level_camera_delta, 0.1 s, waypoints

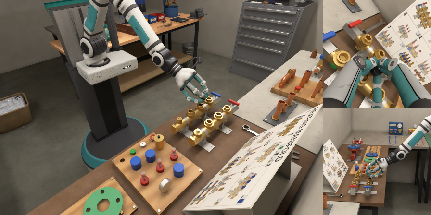R 163 458 669, 71 50 -50, -64 16 -75, 17, tips 0 -9 146, 7 1 145, 7 11 145, -15 23 147, -20 -5 146. Base. Camera 585, -3 61 79, 100 5 0

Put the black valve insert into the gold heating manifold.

R496506503492500489485t499506497i491499495m495497497r507486494l509506495 B500500500
